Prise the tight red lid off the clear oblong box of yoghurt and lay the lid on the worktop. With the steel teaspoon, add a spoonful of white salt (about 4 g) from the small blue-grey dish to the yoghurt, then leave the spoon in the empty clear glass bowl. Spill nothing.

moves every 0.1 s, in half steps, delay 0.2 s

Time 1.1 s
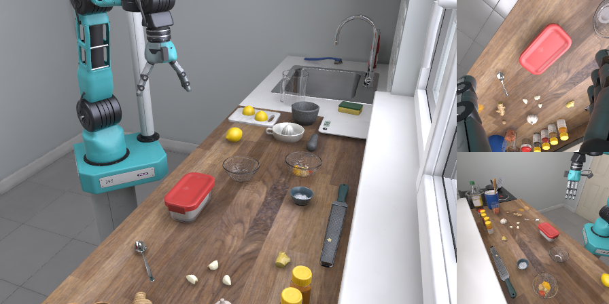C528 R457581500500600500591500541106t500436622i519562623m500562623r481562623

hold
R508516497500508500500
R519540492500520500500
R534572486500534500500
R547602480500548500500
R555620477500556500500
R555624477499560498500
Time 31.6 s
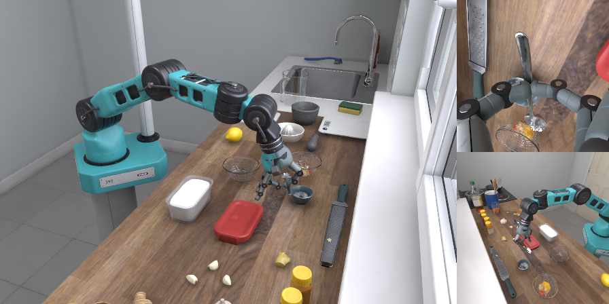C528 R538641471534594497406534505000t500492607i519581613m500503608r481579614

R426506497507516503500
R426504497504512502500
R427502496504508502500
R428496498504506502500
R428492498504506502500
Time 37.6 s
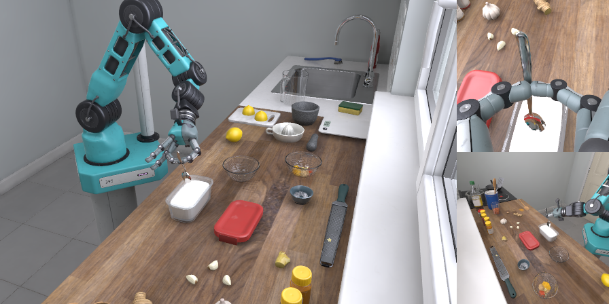C528 R468624472496553415401509510000t500492607i519581613m500503608r481579614

R477512434538496503500
R478514435537498501500
R478518435537498501500
R476520436537498501500
R476522439538496503500
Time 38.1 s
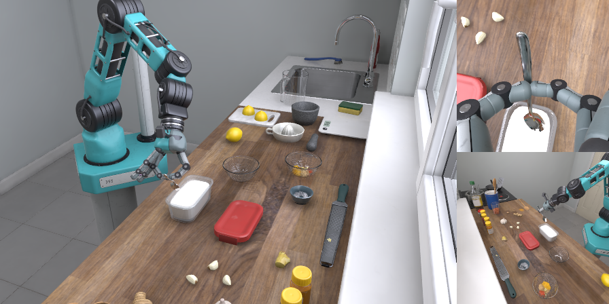C528 R463626455495579438401502510000t500492607i519581613m500503608r481579614

R477526441537496501500
R478530443537498501500
R477536445537498501500
R479544449537496501500
R483556458537496501500
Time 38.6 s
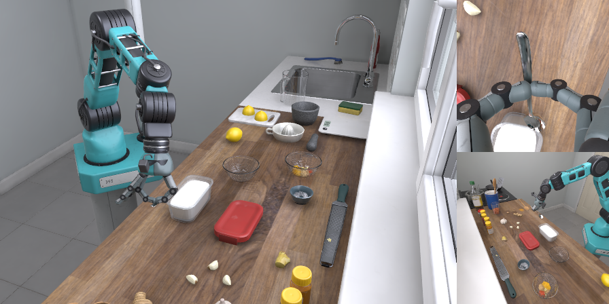C528 R457633439494595468400497508000t500492607i519581613m500503608r481579614

R489566469537498501500
R495572482536498500500
R499576488533498499500
R499570496526498499500
R500560500516498499500
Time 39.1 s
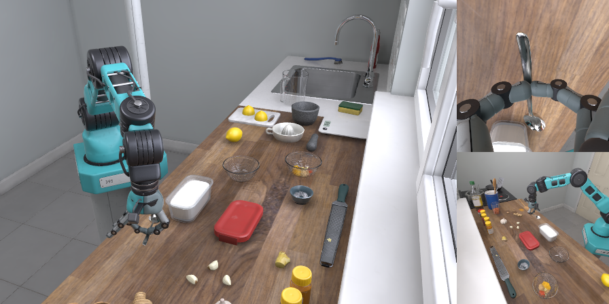C528 R453648430493600502400493503000t500492607i519581613m500503608r481579614

R500544500
R502532499
R502520499500500500500
R500514500
hold
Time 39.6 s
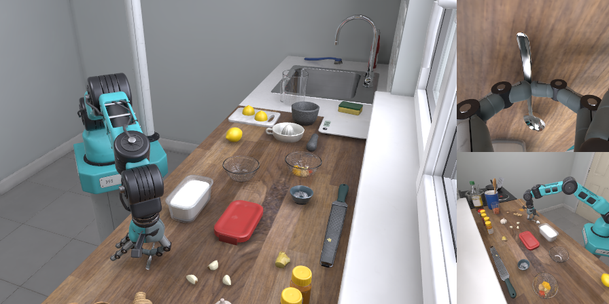C528 R453662430493599515400493501000t500492607i519581613m500503608r481579614

hold
hold
Ri500503498m500498498r500502498
Rt500497501i500503497m500504500
Rt500492502i500503497m500511501r500504497
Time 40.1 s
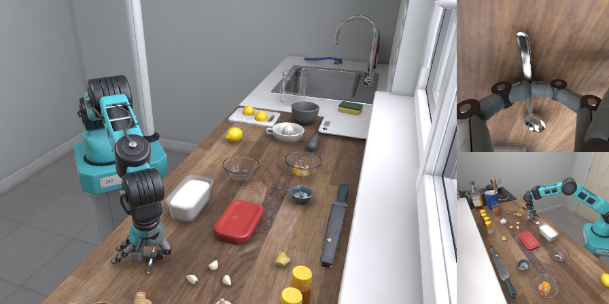C528 R453664430493599515400493501000t500492607i519581613m500503608r481579614

Rt500490502i500503497m500512501r500509492
Rt500491502
Rt500493501m500505500r500506495
Rt500497499i500501499r500502498
Rt500500499r500502498
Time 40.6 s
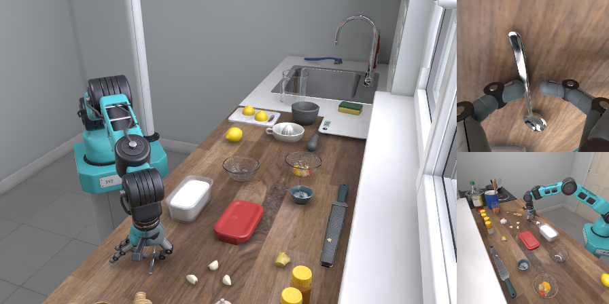C528 R453664430493599515400493501015t500484608i519585609m500514609r481583612

Rr500502498
hold
Rr500501499
hold
hold
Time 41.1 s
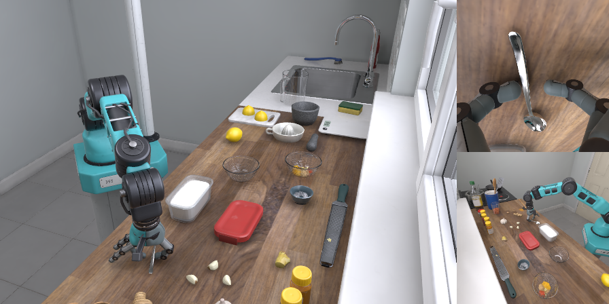C528 R453664430493599515400493501019t500482607i519586608m500516609r481586609

hold
hold
hold
R501494502
R500488500
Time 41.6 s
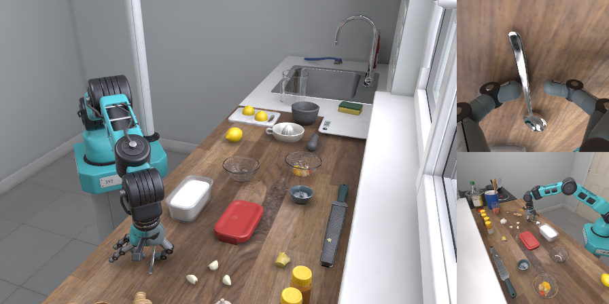C528 R453664430493599515400493501019t500482607i519586608m500516609r481586608

R496488501
R488496501
R490502500
R496506501
R500508500
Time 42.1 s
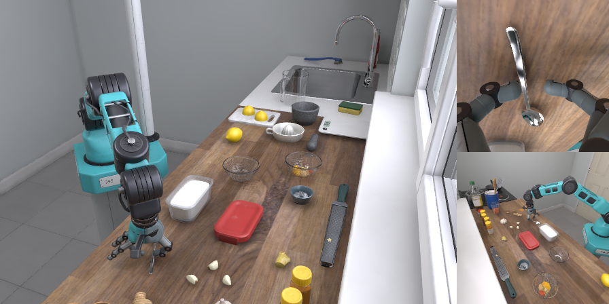C528 R452662430493599515400493501019t500482607i519586608m500516609r481586608

R500508500
hold
hold
R500496500t500499501
R502490499498498501500
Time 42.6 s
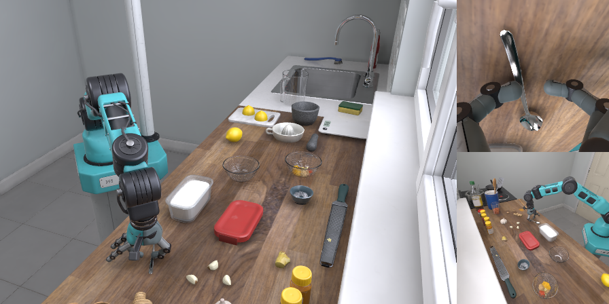C528 R452663430493599515400493501018t500483607i519586608m500516609r481586608

R512490499492490503500t500499501
R521496503489482505500
R517504503492484506500
R506512501
R500510500
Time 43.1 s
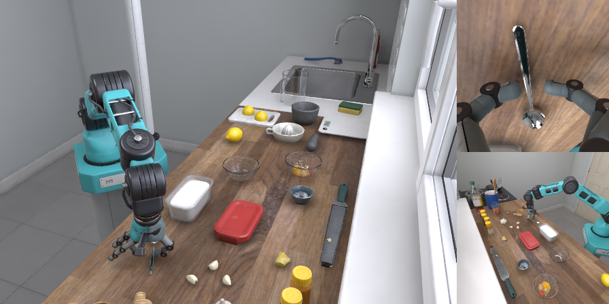C528 R454662430491599510401491495018t500482608i519586608m500516609r481586608

hold
hold
hold
R498502497
R498504494
